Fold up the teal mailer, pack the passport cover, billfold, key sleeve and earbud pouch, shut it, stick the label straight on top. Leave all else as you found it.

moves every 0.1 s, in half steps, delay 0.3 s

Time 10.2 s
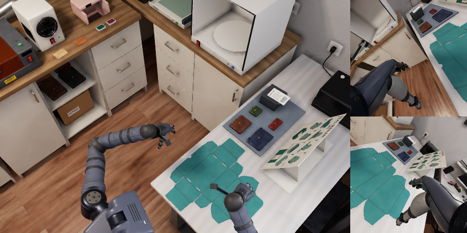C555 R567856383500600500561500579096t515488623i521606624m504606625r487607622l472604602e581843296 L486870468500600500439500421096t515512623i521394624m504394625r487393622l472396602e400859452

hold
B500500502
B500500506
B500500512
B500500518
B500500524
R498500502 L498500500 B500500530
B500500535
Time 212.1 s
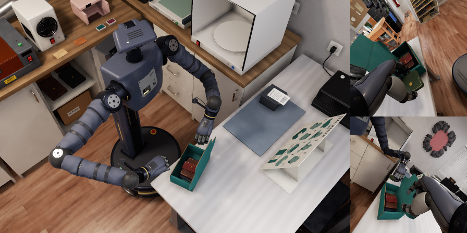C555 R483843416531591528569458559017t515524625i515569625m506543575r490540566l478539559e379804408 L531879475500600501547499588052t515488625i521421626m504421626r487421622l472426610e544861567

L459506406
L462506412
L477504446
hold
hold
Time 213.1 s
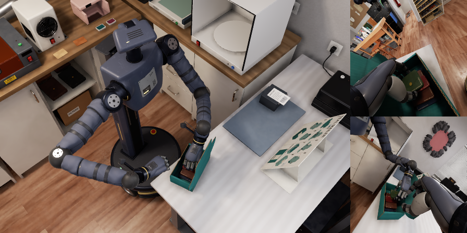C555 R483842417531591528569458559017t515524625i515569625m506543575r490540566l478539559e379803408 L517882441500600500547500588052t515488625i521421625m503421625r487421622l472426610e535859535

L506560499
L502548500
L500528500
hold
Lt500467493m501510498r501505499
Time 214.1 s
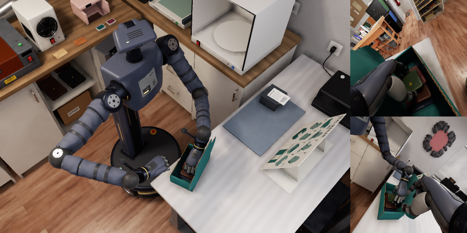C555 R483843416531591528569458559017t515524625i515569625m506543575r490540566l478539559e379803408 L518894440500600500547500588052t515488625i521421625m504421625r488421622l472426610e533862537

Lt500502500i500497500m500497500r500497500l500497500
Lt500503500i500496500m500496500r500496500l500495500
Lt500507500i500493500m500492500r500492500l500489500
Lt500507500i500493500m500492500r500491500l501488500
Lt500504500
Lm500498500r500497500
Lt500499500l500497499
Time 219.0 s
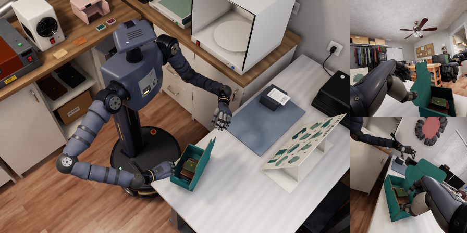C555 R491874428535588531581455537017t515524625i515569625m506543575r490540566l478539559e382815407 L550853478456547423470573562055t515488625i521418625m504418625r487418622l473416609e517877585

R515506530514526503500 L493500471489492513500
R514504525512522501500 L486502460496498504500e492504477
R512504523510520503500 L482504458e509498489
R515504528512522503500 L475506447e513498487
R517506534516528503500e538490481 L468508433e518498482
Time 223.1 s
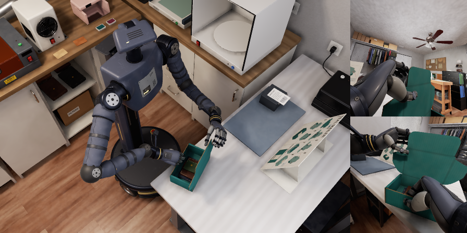C555 R507891455550580533583466457000t516539624i517551625m506543572r490541563l479539557e406829402 L541853451459525412451575544055t515488625i521418625m504418625r487418622l473416609e513880570

L500500500498500496500
R500506500t503532483m500500497r500501497l500501498 L498502502494500483500e498500498
R500510500 L494504503487502473500e495500493
Rm500500497r500501498l500501498 L494502503485502466500e499500492
L496502504485502464500e501500490
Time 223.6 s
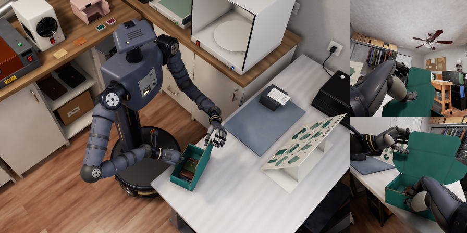C555 R506891455550580533583466457000t516540623i517551625m506543567r490541559l479540554e406829402 L541853451460525412452576544055t515488625i521418625m504418625r487418622l473416609e512880570

Rm500501498r500501498l500500498 L496502502485504466500e509498493
L494500501483504466500e509498491
L494502503483504466500e509496491
L494504503483506466500e517494494
L494506503483508466500i501500500
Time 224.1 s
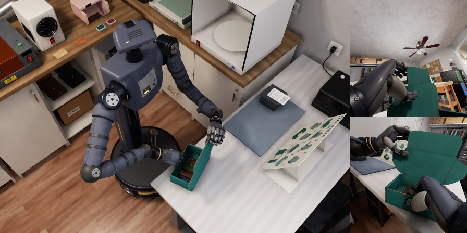C555 R506891455550580533584466457000t516540623i517551625m507544564r490542557l479542552e406829402 L540854452466525409478592533055t515488625i521418625m504418625r487418622l473416609e513880568

L494506503483508468500t498500500
L492508503483508468500t496500500
L492514503483508466500
L494518501483508466500t493501499i501502500
L496520500483508466500t491502499e520492484
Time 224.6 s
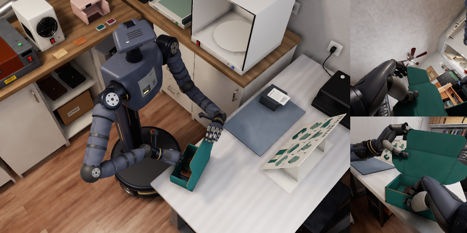C555 R506891455550580533584466457000t516540623i517551625m507545563r490542556l478542551e406829402 L537854454468520408510598518055t519488625i520417625m504418625r487418622l473416609e515879565

L496526500483508466500t490504499i502505500e520490484
L496536500483508468500t490506499i502506500e516490481
L500550498488506477500t491508499
L505564494t492509499i502507500
L513566491504500502500t494508500i502508500
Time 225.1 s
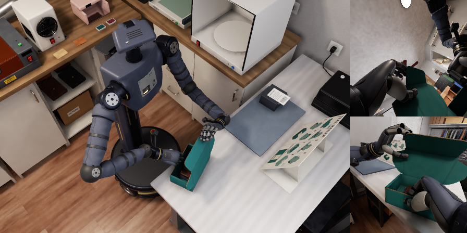C555 R506891455550580533583465457000t516540623i517551625m507545563r490542556l478542551e406829402 L535857455467516407540592501051t518483624i520415625m504418625r487418622l473416609e518877561

L517550494509498511500t496508500i501509500
L513506509509498509500
L508468525507498507500i500506500m501504500
L509458533507498513500t499503500m501503500r501504499
L513468535512496521500t504494501i499503500m501500500r500507500l500506500
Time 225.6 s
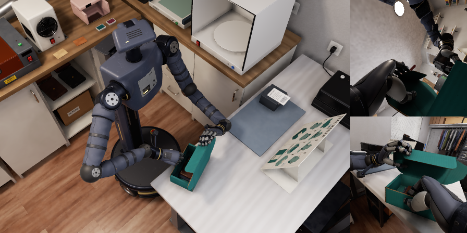C555 R506891455550580533583465457000t516540623i517552625m507545563r490542556l478542551e406829402 L535869455466513407545589496056t513488624i522418625m503415626r487413622l472415609e518876557

L517478534515494528500t505487500i499504499m500501499r500506500
L517482532517494532500t504496501i499496500m500499500r500498500l500499500
L517486532517494534500t502500500
L521488530517494534500
L524490526517494534500
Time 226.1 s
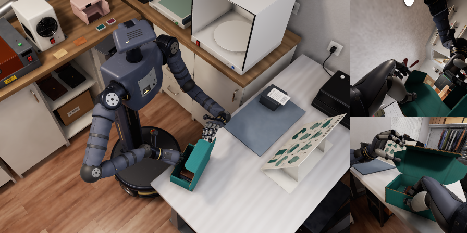C555 R506891455550580533583466457000t516540623i517551625m507545563r490542556l478542551e406829402 L538861463467517407531595507052t513488624i522423625m504418625r487422622l472420609e516878568

L524490524517492532500
L526492523517492532500
L528494521515494532500
L530494519515494532500
L530494519517492532500
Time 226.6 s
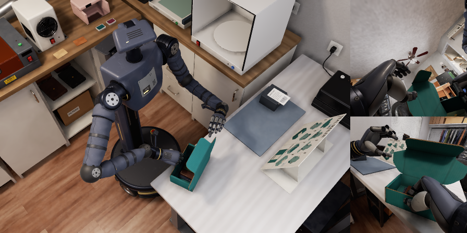C555 R506891455550580533583466457000t516540623i517551625m507545563r490542556l478542551e406829402 L544858471466522409499597524055t514488624i521418626m504418625r488417621l472416609e513879579

L528494521517492532500
L528492521515494532500e524480546
L528490519515494534500
L529492517515494530500
L517496510510496517500
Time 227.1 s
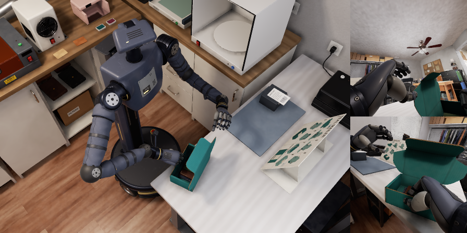C555 R506891455550580533583466457000t516540623i517551625m507545563r490542556l478542551e406829402 L551856477465526410469587537055t514488624i521418626m504418625r488417621l472416609e515876590

hold
Rt502532483i507468480
hold
hold
hold
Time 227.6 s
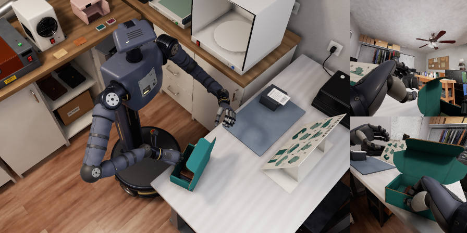C555 R506891455550580533583466457000t516540623i517551625m507545563r490542556l478542551e406829402 L556854481463527411450575544055t514488624i521418626m504418625r488417621l472416609e521871599

L502502498
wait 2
L502502496500500502500
L512512483507500511500
L521522468514502521500
L524524462516502526500
L524526462518502526500
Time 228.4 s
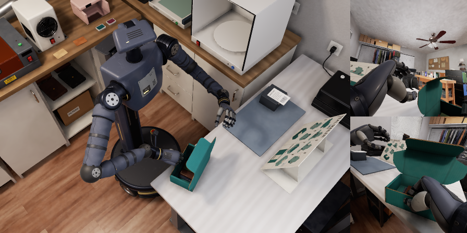C555 R506891455550580533583466457000t516540623i517551625m507545563r490542556l478542551e406829402 L557855480462527411449574544055t514488624i521418626m504418625r488417621l472416609e521871598

L524528462518502526500
L522528462518500526500
L512528463514500519500
L502528462509500513500
L486528458505500507500e509502471
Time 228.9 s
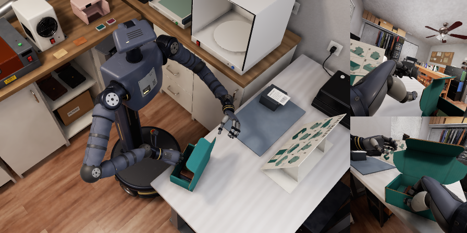C555 R506891455550580533583466457000t516540623i517551625m507545563r490542556l478542551e406829402 L563862470453530417435552556055t514488624i521418626m504418625r488417621l472416609e533866594

L473528461e498508474
L463518484
L453508510
L448504517
L447504509
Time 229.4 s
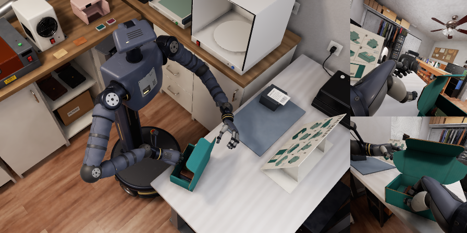C555 R506891455550580533583466457000t516540623i517551625m507545563r490542556l478542551e406829402 L559869460450531419431542559055t514488624i521418626m504418625r488417621l472416609e538865586

Rt501532483 L448504493t501502500
L452502477
L459500462t502504500
L472498453t503503500
L487498467
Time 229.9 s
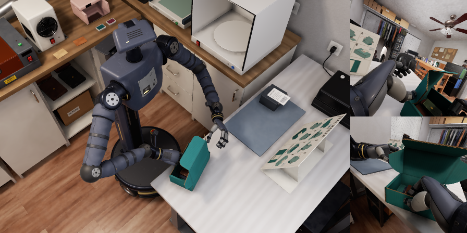C555 R506891455550580533583466457000t516540623i517551625m507545563r490542556l478542551e406829402 L546870462451531419431542558053t513486624i521418626m504418625r488417621l472416609e534866591

Lt503501501
Lt503500501
L498500498
Lt502496500i500504500m500504500r500504500l500503500
L496502496t501496500i500505500m500505500r500505500l500504500
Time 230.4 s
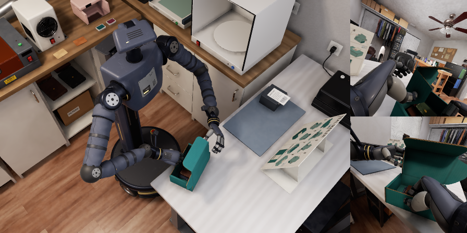C555 R506891455550580533583466457000t516540623i517551625m507545563r490542556l478542551e406829402 L541870455450531419431543559057t514490624i521418626m504418625r488417621l472416609e536866586

L496504496i500505500m500505500r500505500l500504500
L494506495t501496500i500505500m500505500r500505500l500504500
L494506495t501496500i500505500m500505500r500505500l500504500
L494504495t501500500i500506500m500505500r500505500l500504500
L494504495i500506500m500505500r500505500l500504500
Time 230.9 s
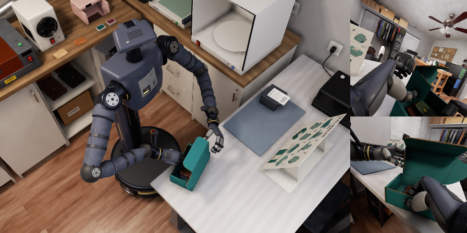C555 R506891455550580533583466457000t516540623i517551625m507545563r490542556l478542551e406829402 L540870455450531419431543559048t514486625i521423626m504423625r488422621l472420609e536866586

L497506494t501503500i500506500m500505500r500505500l500504500
L499506492i500506500m500505500r500505500l500504500
L501506492i500506500m500505500r500505500l500504500
L503506492i500506500m500505500r500505500l500505500
L503506492i500506500m500505500r500505500l500505500
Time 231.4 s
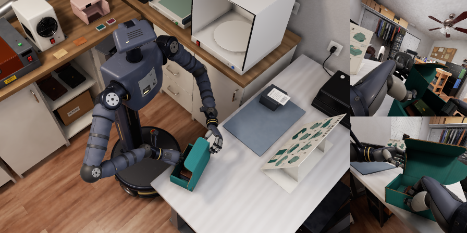C555 R507891455550580533583466457000t516540623i517551625m507545563r490542556l478542551e406829402 L539871454450531419431543559039t514485624i521432626m504430625r488430621l472426609e534867585

L501506492i500501500m500505500r500505500l500505500
L503506492m500505500r500505500l500506500
L505506494m500505500r500505500l500506500
L505506494m500505500r500505500l501506500
L503506494m500505500r500505500l501506500
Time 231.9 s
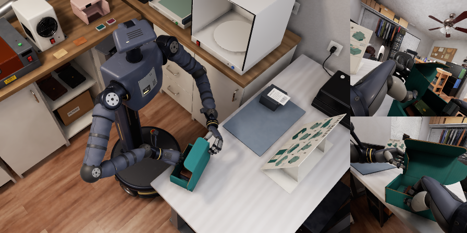C555 R507891455550580533583466457000t516540623i517551625m507545563r490542556l478542551e406829402 L539872452450531419431542559034t516486624i521437626m504438625r488438621l472433609e534868583

L503504494m500505500r500505500l500506500
L505500494m500505500r500505500l500506500
Lt499490499i500505499m500501499r500503500l500503500
L504500496t499487499m500501499
L505500494t499486499i500506499m500501499r500501500l500501500
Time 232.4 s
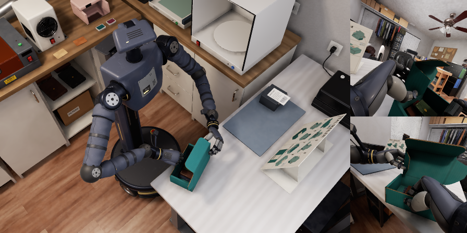C555 R506891455550580533583466457000t516540623i517551625m507545563r490542556l478542551e406829402 L540873452450531419431542559031t517487624i521437626m504445626r488445622l472443610e533869582

L505498494i499506498m500503499r500502500l500502500
Li499507498m500503499r500503500l500503500
Lt500492499i500507498m500503499r500503500l500503500
Lt501490498i500508498m500503499
Lt501489498i500508498m500504499r500502500l500502500
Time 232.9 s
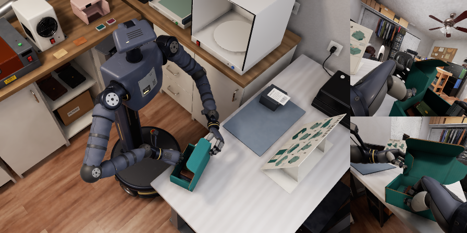C555 R506891455550580533583466457000t516540623i517551625m507545563r490542556l478542551e406829402 L541873451450531419431542559020t516479624i521441625m504448625r488448622l472446610e533869581

Lt501488498i499508498l500502500
Lt501488498i499509498m500504500r500502500
Lt501487498i499510497m500505499l500502500
Lt501487497i500511496m500506498
Lt500487497i500512496m500507498
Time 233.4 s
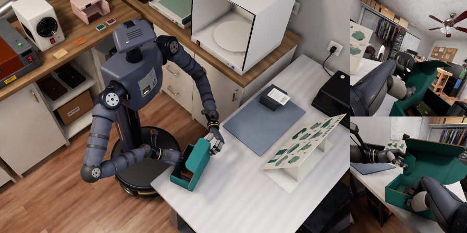C555 R506891455550580533583466457000t516540623i517551625m507545563r490542556l478542551e406829402 L541873451451531419431542558011t516474624i521444625m504451624r488452622l472450610e533869581

Lt500487496i499512496
Lt501486496i499511496
Lt500488497i499509497m501503498
L504500500t500496499i500502499m500501499
L506498503t500501500i500499500m500499500r500499500l500499500
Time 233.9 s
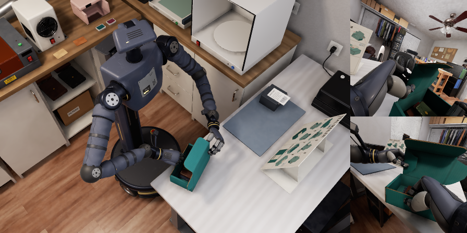C555 R506891455550580533583466457000t516540623i517551625m507545563r490542556l478542551e406829402 L541873450451531419431543558001t516469623i521449625m503456624r488453622l472451610e533869581

Rt500532483 L506496505t500502500i501497500m500497500r500497500l500497500
L503496508t500503500i501497500m500496500r500496500l500496500
L505496513t499503499i500496499m500495500r500495500l499495500
L507498515t499510499i500488499m499481500r500480500l500481500
L506498517t498515499i500479499m500477501r500476500l500477500
L506498519t498516500i499480500m501482501e502494518
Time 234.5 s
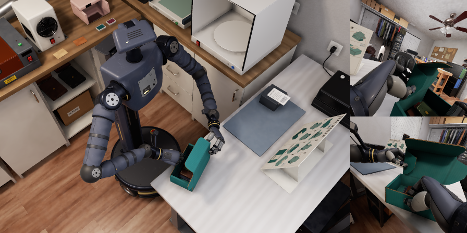C555 R506891455550580533583466457000t516540623i517551625m507545563r490542556l478542551e406829402 L541872452451531419431542559010t517473624i522445625m503453624r488450622l472449610e534868582

L508500521t499508501i499490501m501488501
L512500525t500498501i499499501l501496499
L520496542t500492501
L524494563t500491500i500502500
L493502570
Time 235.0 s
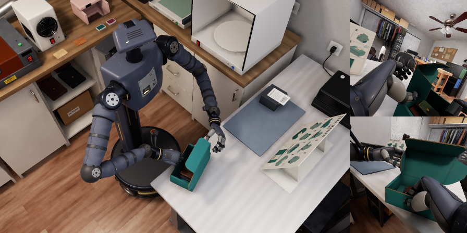C555 R507891455550580533583466457000t516540623i517551625m507545563r490542556l478542551e406829402 L543872457451531419431543558049t515490624i521423625m504429625r488426622l472425610e534867587

L460508567
L451508550502504496500
L459504534507508489500e506474541
L464502523512512481500e537456534
L464498517514514477500e556444525
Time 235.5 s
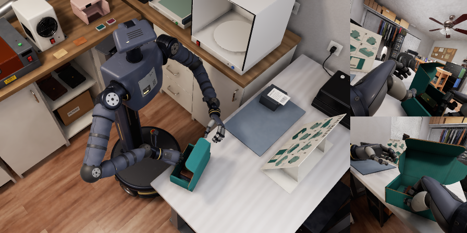C555 R506891455550580533583466457000t516540623i517552625m507545563r490542556l478542551e406829402 L542871473451532419431542558040t515481624i521425625m504426626r488425622l473423609e527866601

L465498513514516477500e569434515
L469498509514516477500
L475498508512514477500
L477496506512512481500
L483498506509510485500
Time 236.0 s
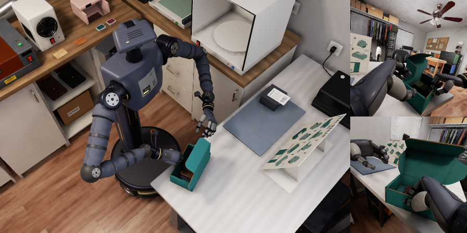C555 R506891455550580533583466457000t516540623i517552625m507545563r490542556l478542551e406829402 L531872480449548429446546570040t515481624i521425625m504426626r488425622l473423609e537854610

hold
L498502502502502498500
hold
hold
hold
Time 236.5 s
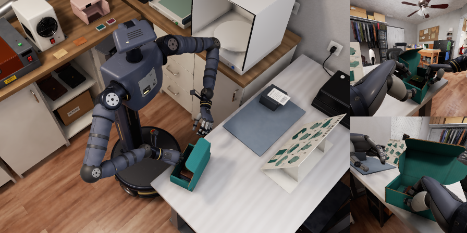C555 R507891455550580533583466457000t516540623i517552625m507545563r490542556l478542551e406829402 L526872482452562438460547578040t515481624i521425625m504426626r488425622l473423609e553836607

hold
Rt500527487i506472484 Lt500498500i500503500m500503500r500503500l500503500
Rt499512496i502487495 Lt500496500i500505500m500505500r500505500l500505500
Rt500499500i500501500 Lt500496500
Rt500498500i500502500 Li500502500m500501500
Rt500497500i500503500 Lt501488498i500506499m500504499
Rt500497500i500503500 Lt500499500i500501500m500501500
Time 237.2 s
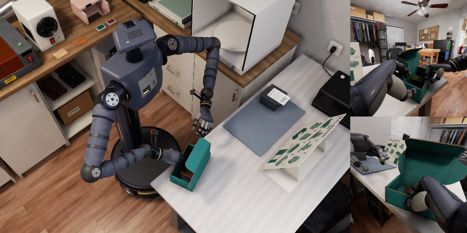C555 R507891455550580533583466457000t516540623i517552625m507545563r490542556l478542551e406829402 L526872482452562438460547579036t515479624i521428625m504428626r488428622l472426609e553835607

Rt499489500i499512500m500500502r500500503l500499504 Lm501500500
Rt499478500i499520500m500499507r500499504l500498504 Lm500498500
Rt499479500i499522500m500500505r500498507l500498508 Lm500499500
Ri499515500m500500503l500498507
Rt500495500m500500505r499500504l499499507
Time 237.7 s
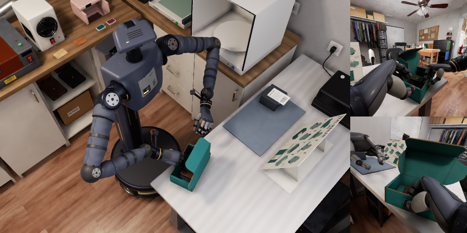C555 R507891455550580532583465457001t516535624i516557625m507545564r490542556l479542551e406829402 L526872482452562438460547579027t515474624i521432625m504432625r488430622l472428609e553835607

Rr499500504l499499506
Rl499500506
Rm500500502r500500504
Rr500500504
hold
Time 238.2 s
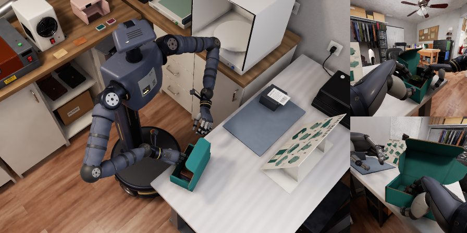C555 R506891455550580532583465456032t515514624i515579625m507544572r490541563l479539560e406829403 L526872482452562438460547579030t515476624i521431625m504431625r488430622l472428609e553835607

Rl499500501
hold
Rr500500502
R505500494504486500500
R507490493504472500500l500501500
R507480493504466500500l500501499
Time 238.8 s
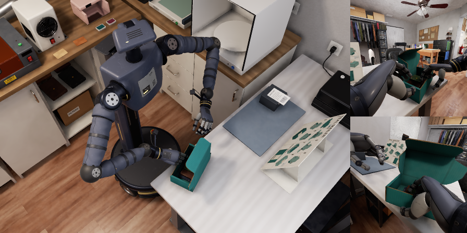C555 R506891455551580532583465456032t515514624i515579625m507544574r490540566l478538563e406829403 L526872482452562438460547579030t515476624i521431625m504431625r488430622l472428609e553835607

R501472494502464500500r500500499l500501498
R497470492502464498500
R493470485502464498500r500500498l501500497
R492470477500464500500
R489472469500466500500l501500499e475496506 L498502498
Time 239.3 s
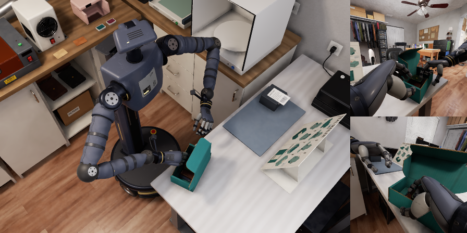C555 R507886454540580545592466479032t515514624i515579625m507544574r490540567l478539562e404822401 L526872482452562438460547579030t515476624i521431625m504431625r488430622l472428609e553835607

R482474460502468500500e473506510 L477504484
R475478449502470502500 L453506465
R470480433502474500500 L442510454
R463482418504478500500 L442514454502498500500
R458484414504478500500 L454512459502488500500e513518431
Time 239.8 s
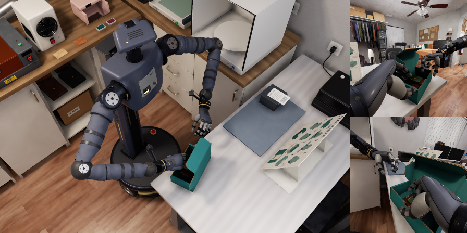C555 R502879446524580556594466509032t515514624i515579625m507544574r490540566l479539560e398819402 L523873480452562438460547579030t515476624i521431625m504431625r488430622l472428609e555834604

R456484413504478500500 L471510465502474500500e502526440
R462484412504478502500 L481510470502468502500e495532443
R468484413504480502500 L481510468502466502500
R484486410504486502500 L481510468502466502500
R503488408502492502500 L481508466502466502500
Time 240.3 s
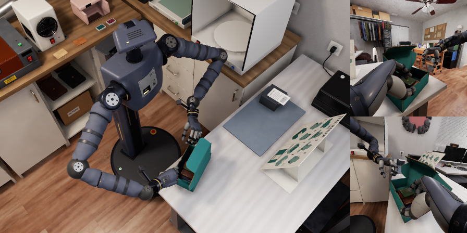C555 R491874423511578561590466527032t515514624i515579625m507544574r490540566l479539560e394817402 L511876468460563433450546573030t515476624i521431625m504431625r488430622l472428609e561836584

R519488409 L481510466502466502500
R531488410500498500500 L481512466502466500500
R538492437508506499500 L485516466502468500500
R545494470520514500500e554534505 L487522467502474502500
R547494488524518500500e543542508 L493530471500484500500
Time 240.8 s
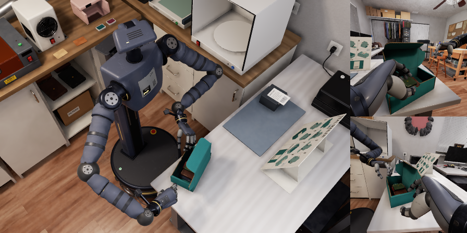C555 R490870398505577564587465535032t515514624i515579625m507544574r490540566l479539560e405820400 L506878459481563425428543555030t515476624i521431625m504431625r488430622l472428609e555849568

R549496493526518498500e539538512 L496540478500494500500
R549496491526520496500e537534512 L501544488
R547496490526520496500e535532513 L502540496
R545494490526520498500e533532515 L502526500
R545496490526520498500e533532515
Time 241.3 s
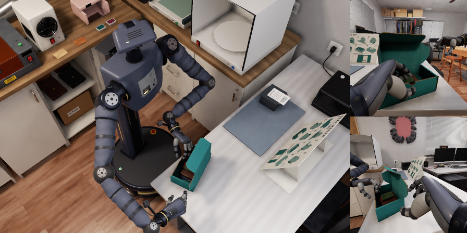C555 R503867391516562577590459515032t515514624i515579625m507544574r490540566l479539560e420829401 L505887451493564424420542543030t515476624i521431625m504431625r488430622l472428609e544860556

R545498490526520496500e531530517
R545498492524520496500e526532519 L500500500
R540502502522516498500e520530520
R535510513518512500500e510530519
R529518529510508499500e500536522
